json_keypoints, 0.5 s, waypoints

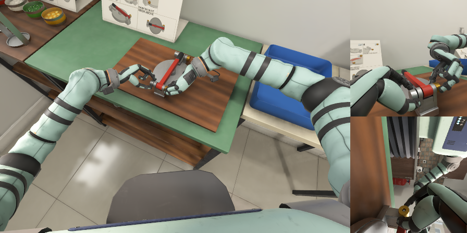R 471 -14 68, 27 69 -67, -84 51 18, 12, tips 12 21 104, 14 54 104, 5 37 58. L 504 44 68, -18 -75 -64, -80 48 -35, 11, tips 14 -22 104, 13 -56 106, 6 -37 57. Base. Head -5 54. Camera 153 -6 503, 43 -5 -90, -8 -100 2
{"right": {"points": [438.6, -97.3, 148.2, 484.6, -22.5, 64.8, 457.6, -6.3, 70.6], "thumb": [11.7, 20.7, 103.9], "index": [13.8, 53.5, 104.5], "middle": [5.2, 37.1, 57.9]}, "left": {"points": [525.0, 134.2, 144.9, 491.4, 51.8, 62.8, 516.6, 36.6, 73.8], "thumb": [13.7, -22.3, 104.2], "index": [13.2, -55.9, 105.7], "middle": [5.6, -36.6, 56.8]}, "base": [0.0, 0.0, 0.000], "head": [-0.085, 0.946]}

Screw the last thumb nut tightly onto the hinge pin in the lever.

{"right": {"points": [438.8, -97.6, 147.9, 484.9, -22.7, 64.7, 458.1, -6.6, 70.4], "thumb": [11.9, 20.0, 103.9], "index": [13.7, 52.4, 104.3], "middle": [5.2, 37.1, 58.0]}, "left": {"points": [526.3, 134.3, 143.6, 492.1, 52.2, 61.4, 518.3, 36.3, 72.8], "thumb": [12.6, -20.9, 104.2], "index": [13.3, -56.2, 105.7], "middle": [5.6, -36.4, 61.4]}, "head": [-0.086, 0.943]}
